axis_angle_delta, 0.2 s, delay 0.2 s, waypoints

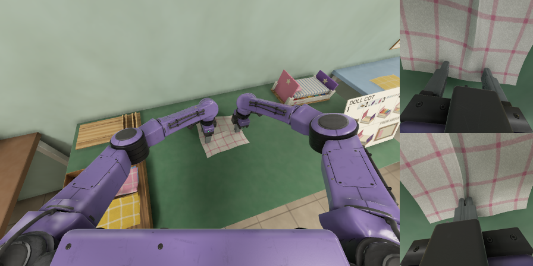R 614 -210 14, 0 0 -100, 97 25 0, 2. L 567 -32 23, 0 1 -100, -97 -25 -1, 65. Base. Head 0 55. Camera 120 0 683, 57 0 -82, 0 -100 0

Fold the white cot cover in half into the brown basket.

right position: 0.1 0.0 -0.3; rotation: 0.91 0.11 -0.40 0.4; gripper: 0.4
left position: -0.2 0.0 -1.4; rotation: 0.01 0.81 -0.59 1.0
base: 0.0 0.0 0.0
head: 0.5 -0.1
